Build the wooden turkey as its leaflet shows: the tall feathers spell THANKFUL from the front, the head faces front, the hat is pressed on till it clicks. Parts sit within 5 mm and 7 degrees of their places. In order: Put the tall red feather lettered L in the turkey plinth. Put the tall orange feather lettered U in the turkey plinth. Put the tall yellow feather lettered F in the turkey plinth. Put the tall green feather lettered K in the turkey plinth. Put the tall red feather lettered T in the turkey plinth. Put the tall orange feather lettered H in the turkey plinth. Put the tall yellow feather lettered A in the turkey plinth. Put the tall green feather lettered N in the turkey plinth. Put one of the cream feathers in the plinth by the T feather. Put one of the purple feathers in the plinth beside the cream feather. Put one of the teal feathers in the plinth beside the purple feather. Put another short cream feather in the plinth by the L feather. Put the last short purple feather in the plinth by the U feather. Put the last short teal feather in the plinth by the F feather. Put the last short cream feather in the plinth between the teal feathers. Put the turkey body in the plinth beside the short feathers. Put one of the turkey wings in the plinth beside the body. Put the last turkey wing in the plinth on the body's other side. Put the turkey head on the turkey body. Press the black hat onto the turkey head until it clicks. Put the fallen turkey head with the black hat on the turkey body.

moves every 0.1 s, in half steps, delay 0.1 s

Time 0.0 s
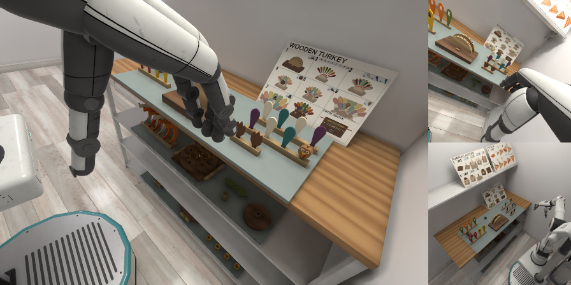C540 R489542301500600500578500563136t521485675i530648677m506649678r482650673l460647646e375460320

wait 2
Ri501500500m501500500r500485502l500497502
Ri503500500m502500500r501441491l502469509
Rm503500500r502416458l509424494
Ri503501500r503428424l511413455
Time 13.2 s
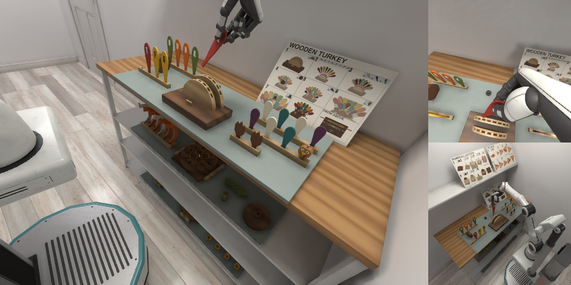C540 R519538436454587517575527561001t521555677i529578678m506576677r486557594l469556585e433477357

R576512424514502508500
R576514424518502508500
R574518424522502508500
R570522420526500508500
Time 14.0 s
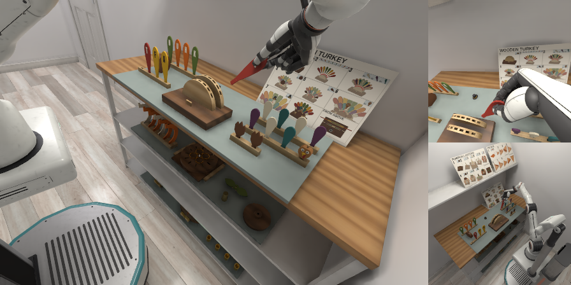C540 R547546406446572543572512569001t521555677i529578678m506576677r486557594l469556585e456495343

R500538468532496498500
R486538486528496498500
R480534502518498500500
R480524508508498500500
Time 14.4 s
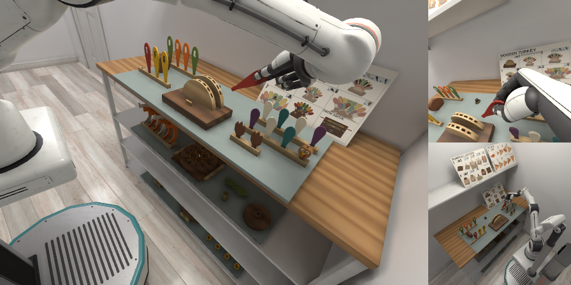C540 R547555401446561557569494572001t521555677i529578678m506576677r486557594l469556585e460500336

R486510508
R492502504500500500500
hold
hold
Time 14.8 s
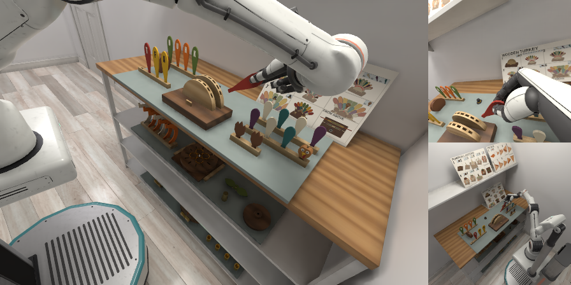C540 R546556402446561558569493572001t521555677i529578678m506576677r486557594l469556585e459499336

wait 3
R494500502
hold
hold
R498496500
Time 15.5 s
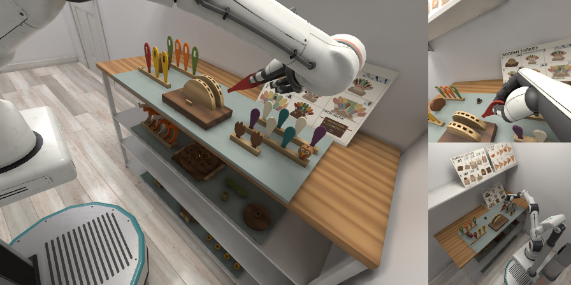C540 R545556402445561558569493572001t521555677i529578678m506576677r486557594l469556585e459499336

hold
hold
hold
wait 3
R486506500504498502500
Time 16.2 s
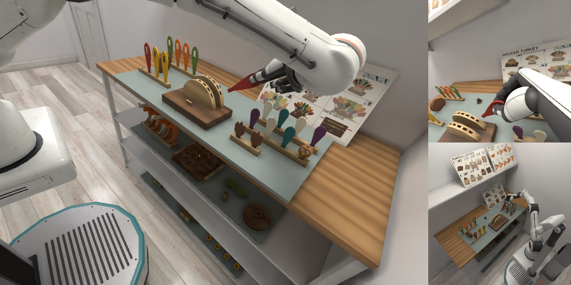C540 R545556402446561558569493572001t521555677i529578678m506576677r486557594l469556585e459499336

R474514500506496502500
R474518502506496500500
R476514504504496500500
R480512508
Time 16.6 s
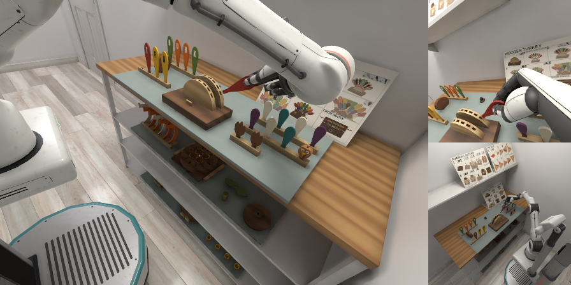C540 R541559402444558559567491573001t521555677i529578678m506576677r486557594l469556585e458498336

R484510510
R486510512
R484514512
R482514514
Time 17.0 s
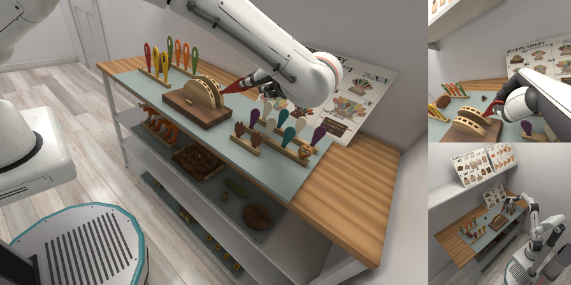C540 R538562405443558558567491574001t521555677i529578678m506576677r486557594l469556585e457497337

R482512512
R488506508
hold
hold
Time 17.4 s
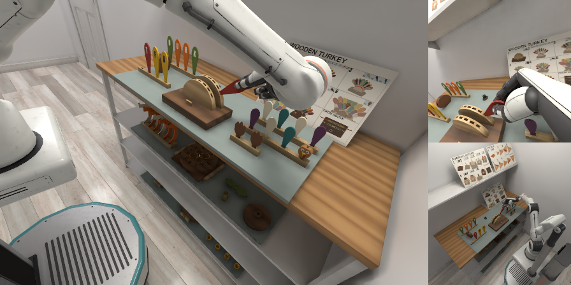C540 R536565407443558558567491574001t521555677i529578678m506576677r486557594l469556585e456495338

Rt499502499i501498499m500501500
Rt500499500i500499500m500499500
Ri500501500m500501500
Rt500499500i499502500m500501500
Rt500499500i499503500m500502500
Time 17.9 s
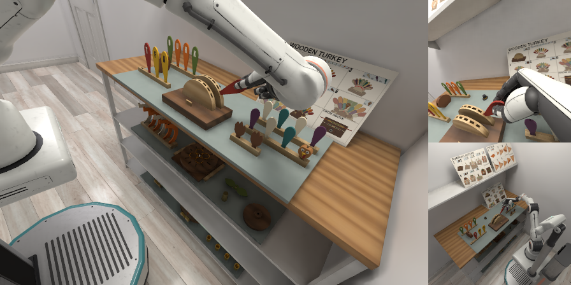C540 R536565407443558558567491574003t521553677i529578678m506577677r486557594l469556585e456495338

Rt500498500i499503500m500503500
Rt500492500i501508500m500509500
R500496498t500492500i503508500m502509501
R510484488i504507500m502507501
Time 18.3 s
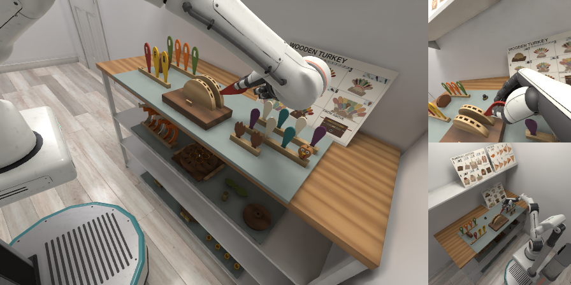C540 R535565407443558558567491574014t521548677i529584678m506584677r486557594l469556585e456495338

R522472476i504503500
R532462468m501502500
R534456470
R520446494496500494500
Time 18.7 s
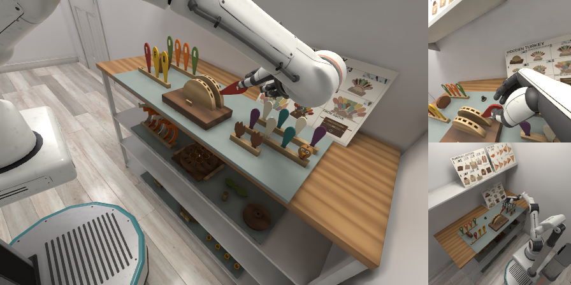C540 R540560403443558558567491574023t521544677i533589678m508588678r486557594l469556585e458498336

R500440526490502488500
R468454562486502486500
R446478584486500484500
R434492596486500484500
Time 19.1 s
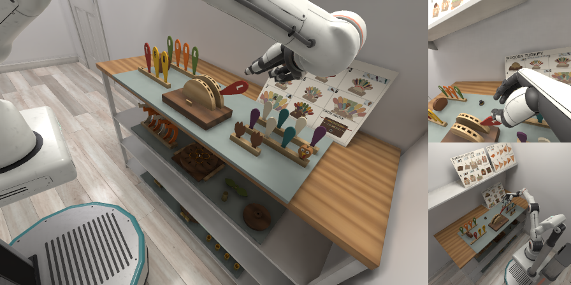C540 R540549409448566554567492574024t521544677i533589678m509589678r486557594l469556585e451489341

R432494596486502484500
R432494594488502484500
R434494592488500484500
R436496592486500486500
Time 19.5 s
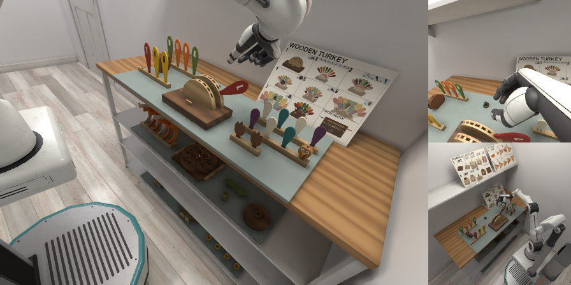C540 R528549428456575548566492574024t521544677i533589678m509589678r486557594l469556585e440480347

R436494592488502486500
R434494592488502484500
R434494592488500484500
R434496592488500484500
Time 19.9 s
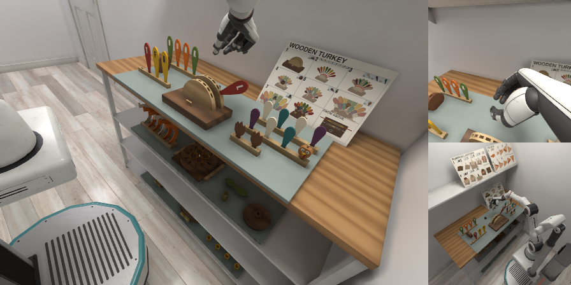C540 R513549450465585539566492575024t521544677i533589678m509589678r486557594l469556585e426473355

R434496592488502484500
R436496590488502486500
R438496590488500486500
R440496588488500486500
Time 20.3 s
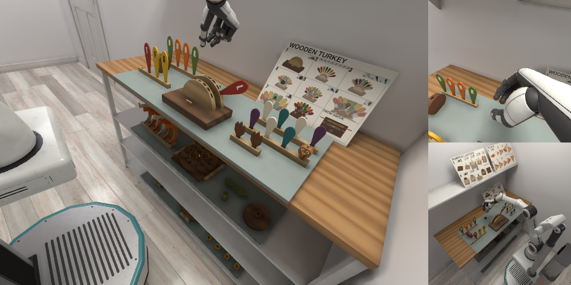C540 R500549470474592531566493575024t521544677i533589678m509589678r486557594l469556585e418471361

R444496580490502486500
R446494576492502486500
R448496572492500488500
R450496572492500488500
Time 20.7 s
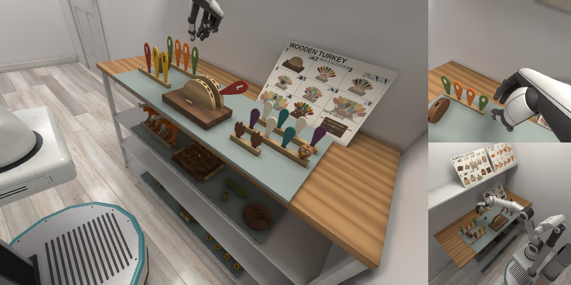C540 R490549486482596524566494575024t521544677i533589678m509589678r486557594l469556585e415472367

R448496574490500488500
R448496576490500488500
R446498578490500486500
R444500580490500486500
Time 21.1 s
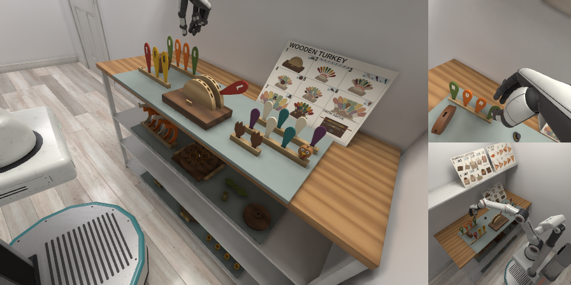C540 R478549504491599515565494576024t521544677i533589678m509589678r486557594l469556585e412478380

R442502582490500486500
R446512576492502488500
R452522568492502490500
R470528542496500492500
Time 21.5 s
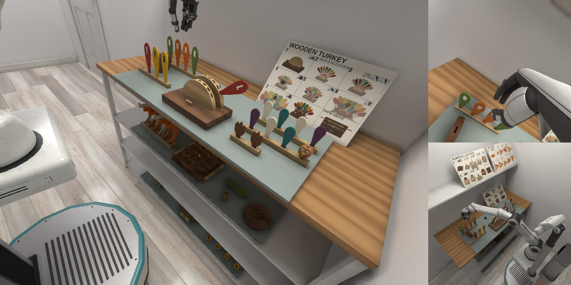C540 R468551520500600507565495576024t521544677i533589678m509589678r486557594l469556585e410485391

R486530520
R496516502502498498500
hold
hold
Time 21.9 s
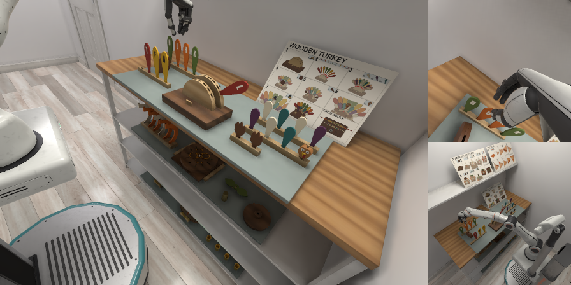C540 R464557526503600504565494576024t521544677i533589678m509589678r486557594l469556585e408491397

hold
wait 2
R502498496
R504498494
hold
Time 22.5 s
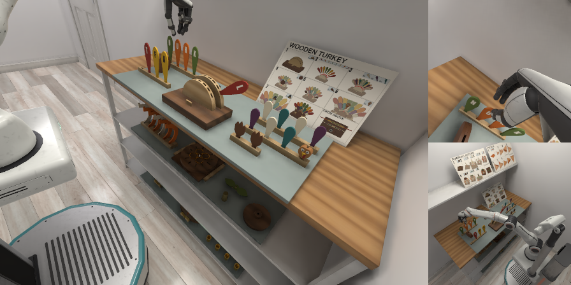C540 R464557526504600505565494576024t521544677i533589678m509589678r486557594l469556585e408490397

hold
R498496496
hold
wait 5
R500516496
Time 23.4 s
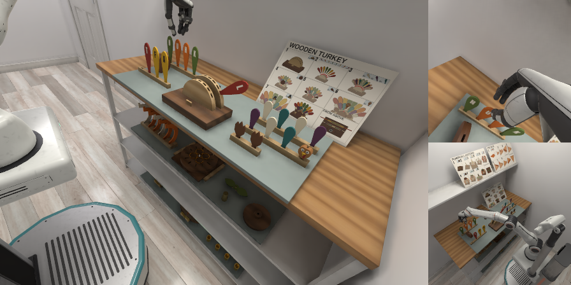C540 R464556526503600505565494576024t521544677i533589678m509589678r486557594l469556585e408490396

R498534496
R498548496500500502500
R498546498
R500544496
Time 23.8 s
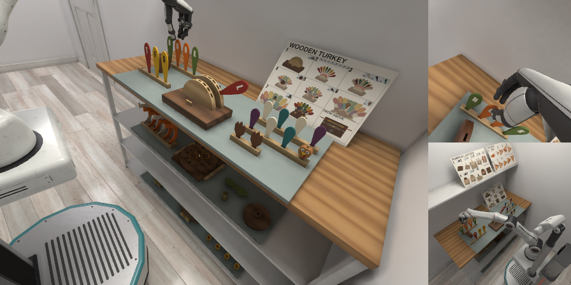C540 R464563526503600505565495576024t521544677i533589678m509589678r486557594l469556585e409490397

R500534496
R500518496
hold
hold
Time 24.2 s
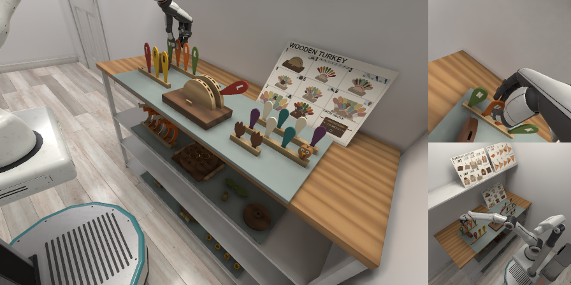C540 R464571526503600505565495576024t521544677i533589678m509589678r486557594l469556585e409491398

hold
hold
Rt501509500i497495500m498495501
Rt501511500
Rt501512499m498495501
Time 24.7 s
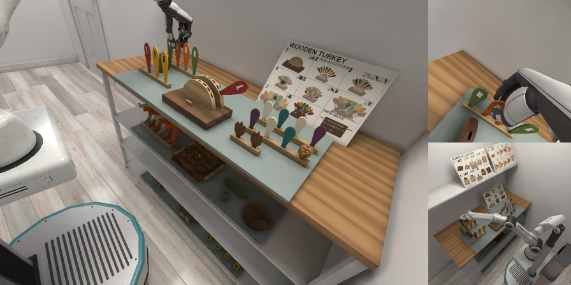C540 R464571526503600505565495576018t522548677i532587678m507587679r486557594l469556585e409491398

Rt501508499i499495500m499494500
Ri500495500m499493499
Ri500494499
Rt500503499i499492498m500494498
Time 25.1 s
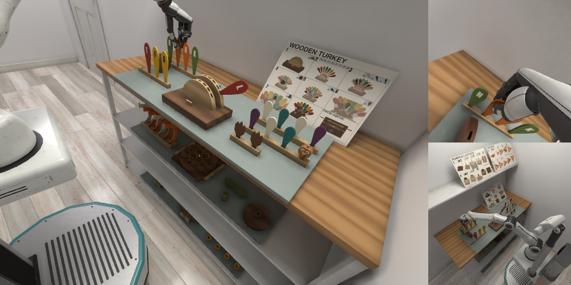C540 R464571526503600505565495576003t523556677i530582679m506580679r486557594l469556585e409491398

Rt499505498i499492498m500493498
Rt499506497m500492497
Rt499508497m500492496
Rt499512496m501494496
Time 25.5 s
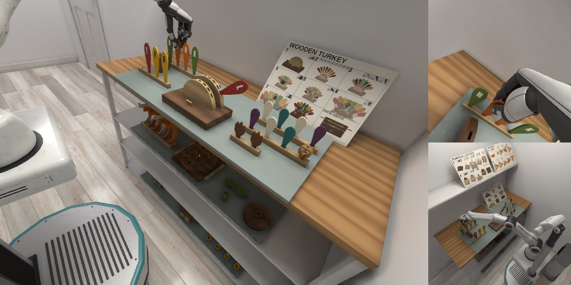C540 R464571526503600505565495576001t522554677i530578678m505576678r486557594l469556585e409491398

Rt499516495i500495498m501496497
R500494498
R500480498
R500462496
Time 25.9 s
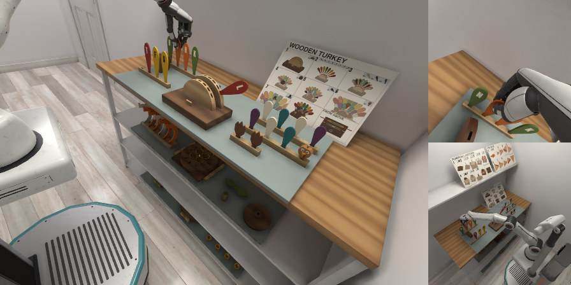C540 R464571526503600505565495576001t522556676i530579678m506577678r486557594l469556585e409491398

R500450494
R502442490
R508434476502500502500
R516422456504500504500
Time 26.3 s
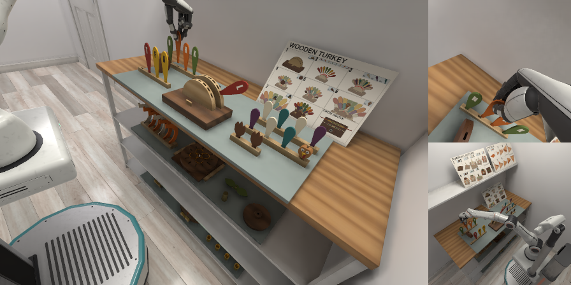C540 R464560525503600505565494576001t522556676i530579678m506577678r486557594l469556585e409490396

R522428432504500506500
R528440414506500508500
R534458404508500510500
R538468396508500510500
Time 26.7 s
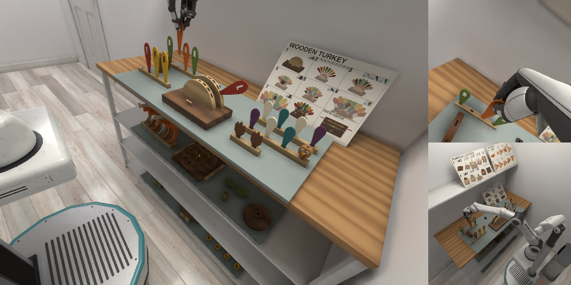C540 R469546510498599510565493576001t522556676i530579678m506577678r486557594l469556585e408479384

R540476398506500512500
R542478400506500512500
R548482398508500512500
R552484398508500512500
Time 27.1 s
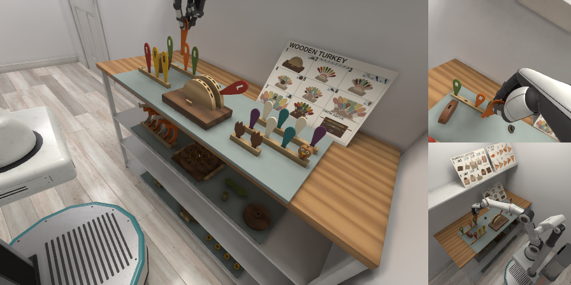C540 R477541489491598517565493575001t522556676i530579678m506577678r486557594l469556585e407469367

R554488402506500512500
R554490406506500512500
R556492408508500510500
R560492404508500510500
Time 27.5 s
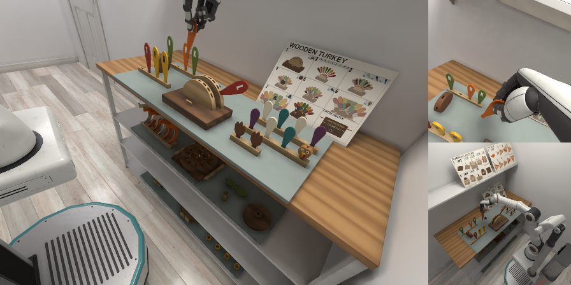C540 R489538469483596523566493575001t522556676i530579678m506577678r486557594l469556585e407466356

R558492406508500512500
R558492408508500512500
R560494406508500512500
R562496406508500512500
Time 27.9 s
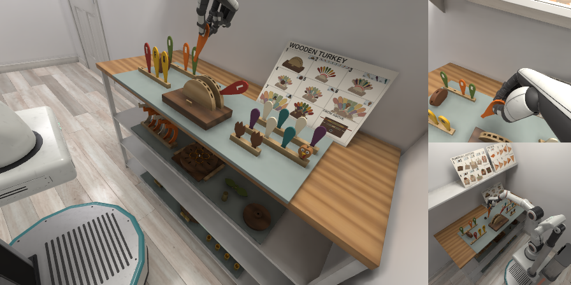C540 R503536447475592531567493574001t522556676i530579678m506577678r486557594l469556585e411465348

R564498408508500512500
R566500410508500512500
R570502414508500512500
R572506418508500512500
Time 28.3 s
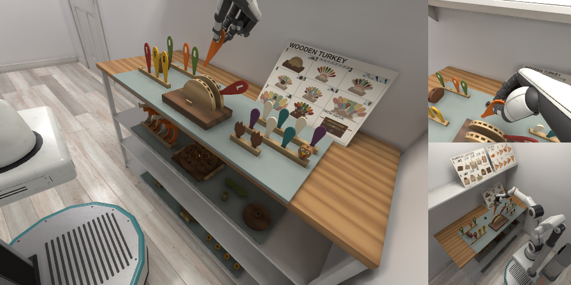C540 R515536430469588537567493574001t522556676i530579678m506577678r486557594l469556585e418467346

R576512422510500512500
R576516426510500512500
R570524436508500512500
R556530448508500510500
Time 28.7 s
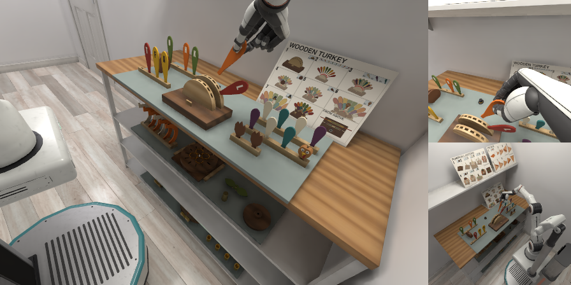C540 R533539412461581544567493573001t522556676i530579678m506577678r486557594l469556585e437477342

R530534472
R504530494502502502500
R492518506
R494506504500500500500
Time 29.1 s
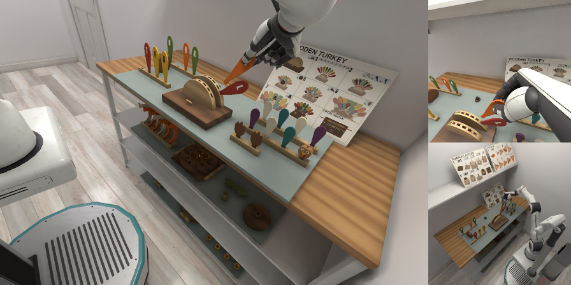C540 R537545408458578546568493573001t522556676i530579678m506577678r486557594l469556585e442481341

hold
hold
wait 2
R496498502
hold
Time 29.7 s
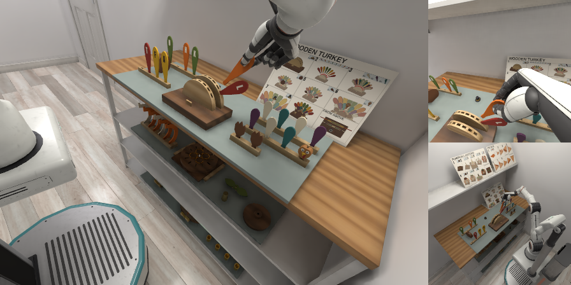C540 R536545409458578546568493573001t522556676i530579678m506577678r486557594l469556585e442481341

R496498502
hold
hold
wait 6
R488504500502498498500
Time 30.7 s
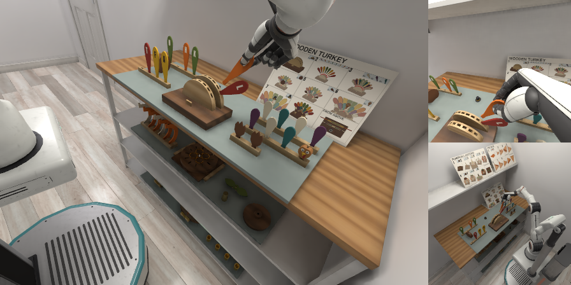C540 R536545409458578546568493573001t522556676i530579678m506577678r486557594l469556585e442481341

R480512500506496498500
R476516500506496498500
R480518502506498498500
R482516506
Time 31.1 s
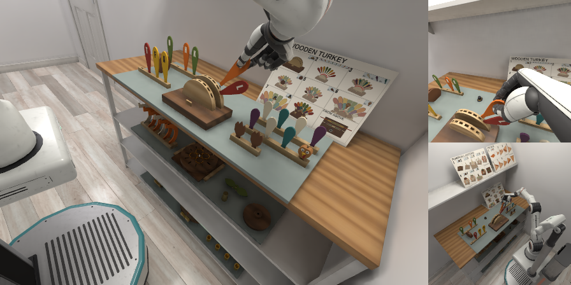C540 R533548410458577548566490574001t522556676i530579678m506577678r486557594l469556585e441480341

R486516508
R486516508
R486518508
R486518510
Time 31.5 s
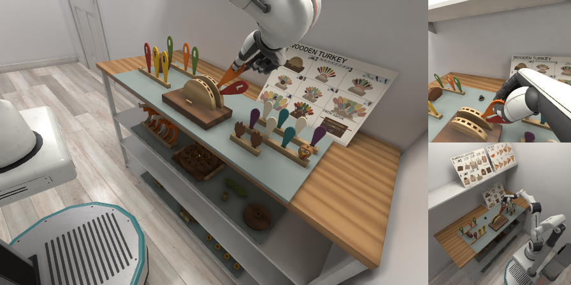C540 R530552411459577549566489574001t522556676i530580678m506577678r486557594l469556585e440479341

R486518510
R490510506
hold
Rt498504499m500500501
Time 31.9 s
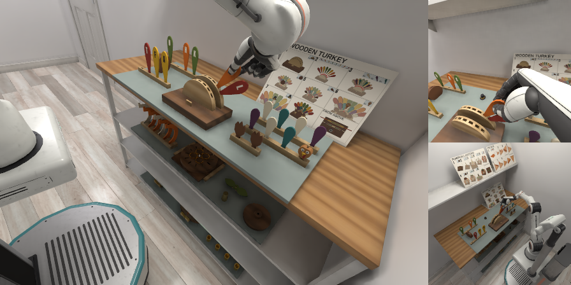C540 R528555413459577549566489574001t522557676i530580678m506577678r486557594l469556585e439479342

Rt497506499
Rt498505499i500495499
Rt500503499i500499500m500499499
Rt502500499i500501500
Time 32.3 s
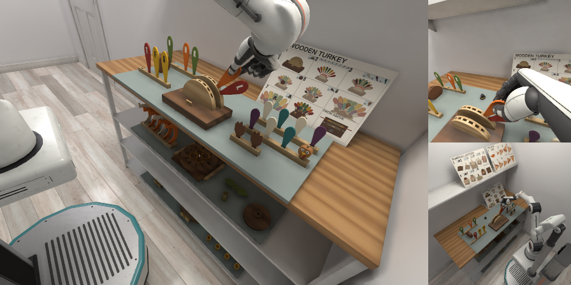C540 R528555413459577549566489574002t520556677i530579678m506579679r486557594l469556585e439479342

Ri500502500m500500499
Rt501499500i500503500m500501499
R498500500t500498500i499503500m500503500
Rt500493500i500506500m500506500
